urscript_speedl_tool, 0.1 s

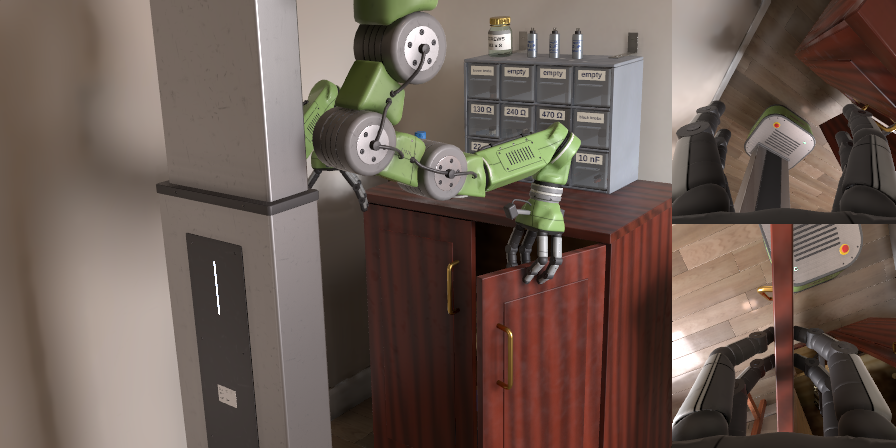R 343 597 1588, -21 97 -13, -50 0 87, 11, tips 18 -13 146, 18 14 146, -18 14 146, -18 -13 146. L -35 551 2006, 0 100 0, 100 0 -10, 126, tips 18 74 147, 18 -74 147, -18 -74 147, -18 74 147. Camera 1349, -2 29 96, 100 5 0

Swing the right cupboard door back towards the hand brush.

speedl(in_tool([-0.012, 0.136, -0.003, -0.20, 0.02, 0.69]), a=5) # right
rq_move(255) # right
set_thumb([0.000, 0.000, 0.000]) # right
set_index([0.000, 0.000, 0.000]) # right
set_middle([0.000, 0.000, 0.000]) # right
set_ring([0.000, 0.000, 0.000]) # right
speedl(in_tool([0.000, 0.000, 0.000, 0.00, 0.00, 0.00]), a=5) # left
rq_move(0) # left
set_thumb([0.000, 0.000, 0.000]) # left
set_index([0.000, 0.000, 0.000]) # left
set_middle([0.000, 0.000, 0.000]) # left
set_ring([0.000, 0.000, 0.000]) # left
